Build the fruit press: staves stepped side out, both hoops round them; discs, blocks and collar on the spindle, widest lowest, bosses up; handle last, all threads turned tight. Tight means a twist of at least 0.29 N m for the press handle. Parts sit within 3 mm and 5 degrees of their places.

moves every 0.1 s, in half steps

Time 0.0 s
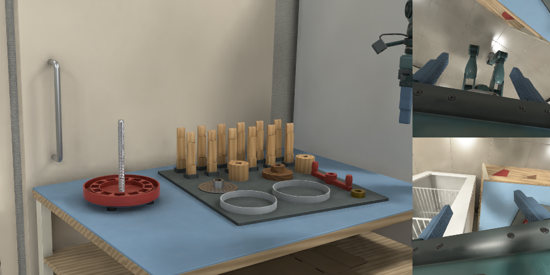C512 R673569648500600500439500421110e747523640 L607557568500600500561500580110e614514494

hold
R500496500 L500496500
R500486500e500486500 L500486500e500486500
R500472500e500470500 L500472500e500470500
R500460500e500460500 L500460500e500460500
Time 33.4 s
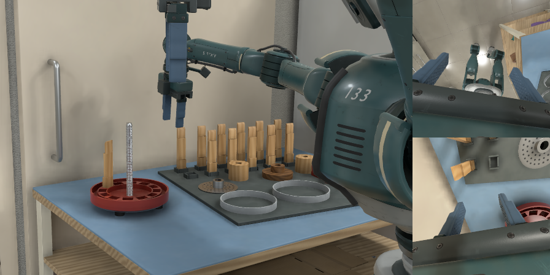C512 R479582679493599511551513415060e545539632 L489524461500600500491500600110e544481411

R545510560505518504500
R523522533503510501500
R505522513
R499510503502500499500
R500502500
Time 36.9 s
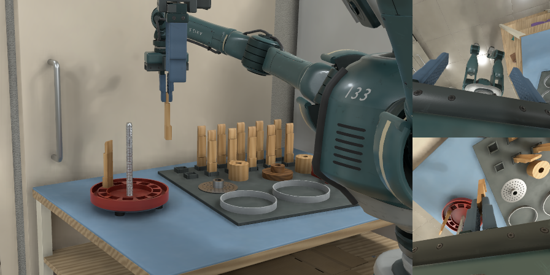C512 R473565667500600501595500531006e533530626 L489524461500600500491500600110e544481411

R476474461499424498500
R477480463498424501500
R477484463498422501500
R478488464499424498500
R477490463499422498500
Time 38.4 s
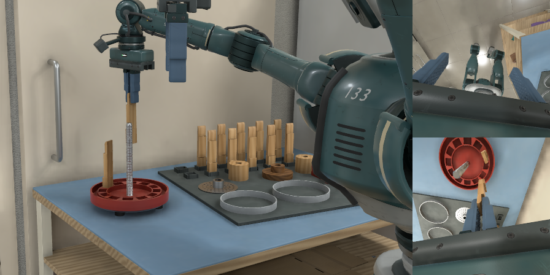C512 R454562635500600500420500559006e525527620 L489524461500600500491500600110e544481411

R469528453500444500500
R461542439497448499500
R455558429499446498500
R453568425500444500500
R459570440510450510500
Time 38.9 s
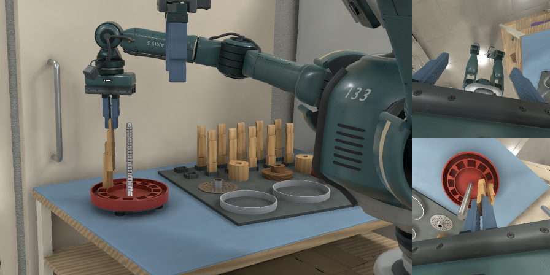C512 R443576618499600501401499512006e518531616 L489524461500600500491500600110e544481411

R471560466522462527500e527512524
R491544491520474528500e542510534
R510524510509490516500
R514512517
hold
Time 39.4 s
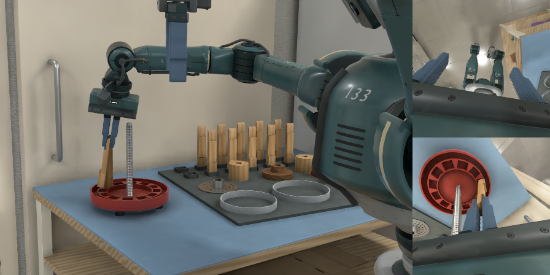C512 R442584617483598511401483496006e525534622 L489524461500600500491500600110e544481411

hold
R501500502502500499500
R502506503
R503510505
R503512505
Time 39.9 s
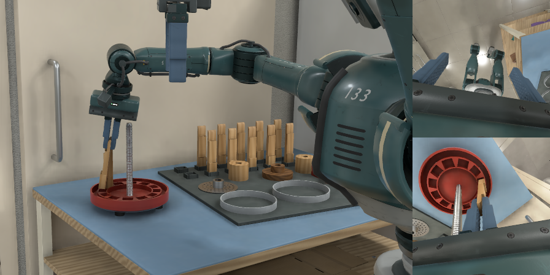C512 R443586618484598512401484496006e525535622 L489524461500600500491500600110e544481411

R501510502
R502508499
R502508499
R503506496
R503504494498500497500
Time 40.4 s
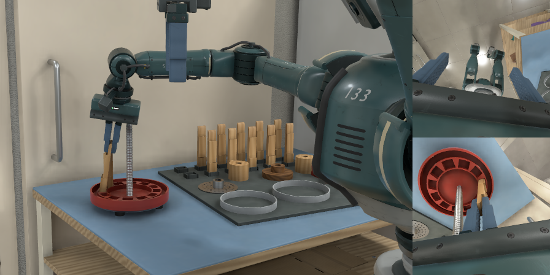C512 R443588618483598512401484496006e526535623 L489524461500600500491500600110e544481411

R497504502493500488500
R488504511486500480500
R483508514486500478500
R483508514487500482500
R490508510493500488500
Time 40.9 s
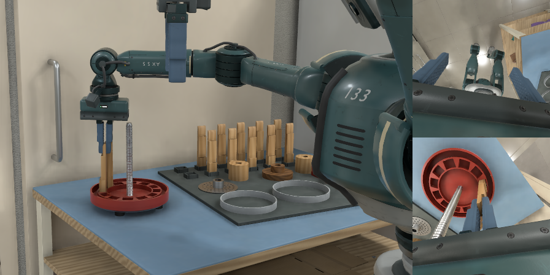C512 R439589620498600501400498497006e516535615 L489524461500600500491500600110e544481411

R496506505497500495500
hold
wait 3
R501500502
R502500503
hold
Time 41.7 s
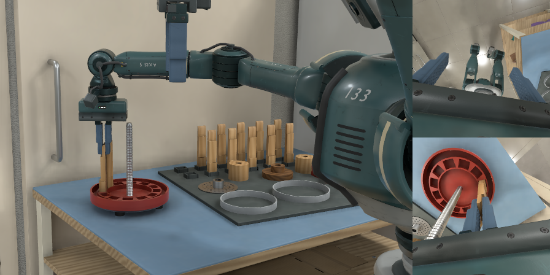C512 R439590621499600500400499497006e514536614 L489524461500600500491500600110e544481411

hold
hold
R501500502502500499520
hold
hold
hold
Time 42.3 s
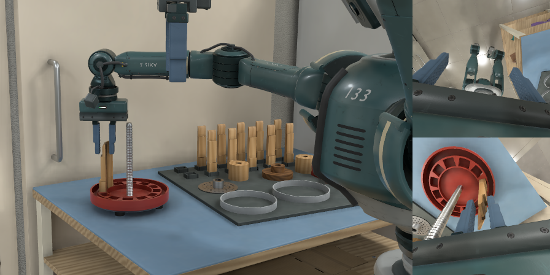C512 R439590621499600500400499497026e514536614 L489524461500600500491500600110e544481411

R499500498
hold
R500486500
R501460502
R514448522500514500503
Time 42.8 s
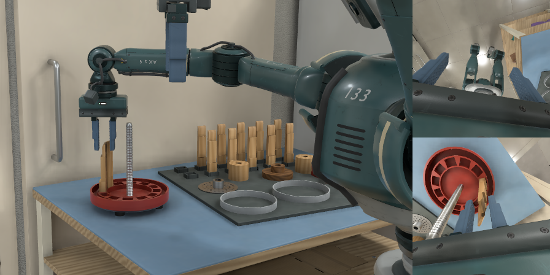C512 R439586621499600500400499497026e514534613 L489524461500600500491500600110e544481411

R538460559500536500500
R556474592500552500500
R563480604500558500500
R567482607502560499500
R567482607502560499500
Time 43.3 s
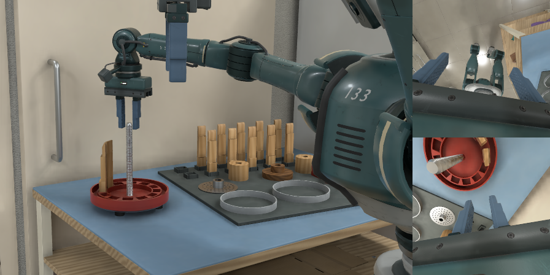C512 R453578644500600501409500541029e524533621 L489524461500600500491500600110e544481411

R572486604500560500500
R580490597501558502500
R591498589502550499500
R599508578502536499500
R603516566500526500500
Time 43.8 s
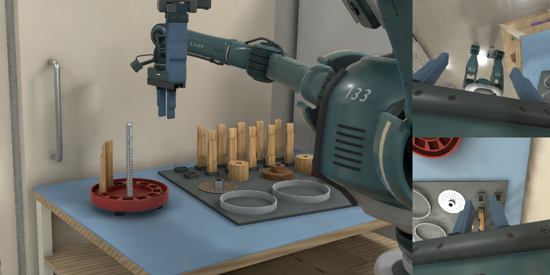C512 R476577670500600501439500579029e538535629 L489524461500600500491500600110e544481411

R609520560500522500500
R608522557500520500500
R599520550502520499500
R573522537502516499500
R539530520500508500500
